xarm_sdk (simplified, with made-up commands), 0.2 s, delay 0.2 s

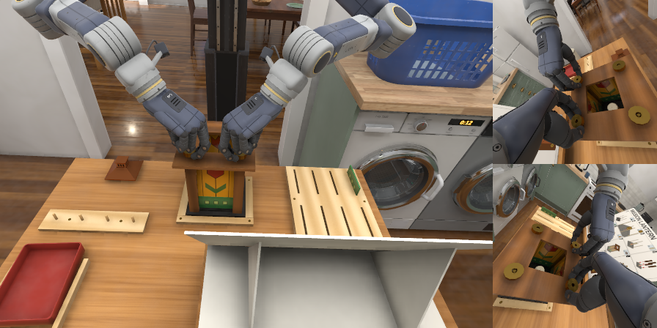R 504 -53 191, 0 -1 -100, 29 96 -1, 19, tips 16 30 124, 23 63 125, 6 63 125, -10 40 61, -21 40 55. L 503 58 191, 0 1 -100, -40 92 1, 19, tips 16 -30 124, 24 -63 125, 6 -63 125, -10 -40 61, -21 -40 54. Base. Camera 973 46 577, -74 4 -67, 0 100 6
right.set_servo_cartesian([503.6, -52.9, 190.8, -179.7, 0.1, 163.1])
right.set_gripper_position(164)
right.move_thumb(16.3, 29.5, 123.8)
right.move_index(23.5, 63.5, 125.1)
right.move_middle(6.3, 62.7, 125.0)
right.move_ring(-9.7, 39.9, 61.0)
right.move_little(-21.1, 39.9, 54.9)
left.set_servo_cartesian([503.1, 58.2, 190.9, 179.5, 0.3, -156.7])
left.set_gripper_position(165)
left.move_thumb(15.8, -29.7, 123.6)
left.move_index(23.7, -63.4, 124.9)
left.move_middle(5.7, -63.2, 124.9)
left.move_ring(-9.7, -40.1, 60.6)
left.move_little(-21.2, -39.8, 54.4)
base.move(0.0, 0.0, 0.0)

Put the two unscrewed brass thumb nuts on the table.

right.set_servo_cartesian([503.8, -53.1, 190.5, -179.9, 0.2, 204.4])
right.set_gripper_position(33)
right.move_thumb(16.9, 47.5, 118.4)
right.move_index(21.7, 52.8, 121.9)
right.move_middle(6.0, 54.0, 121.2)
right.move_ring(-9.6, 40.8, 57.6)
right.move_little(-21.1, 40.5, 52.6)
left.set_servo_cartesian([503.4, 58.1, 191.1, 180.0, 0.2, -116.0])
left.set_gripper_position(34)
left.move_thumb(16.9, -47.8, 117.7)
left.move_index(22.3, -53.5, 121.9)
left.move_middle(5.4, -54.1, 121.0)
left.move_ring(-9.7, -40.7, 57.9)
left.move_little(-21.1, -40.5, 52.7)
base.move(0.1, 0.1, 0.0)
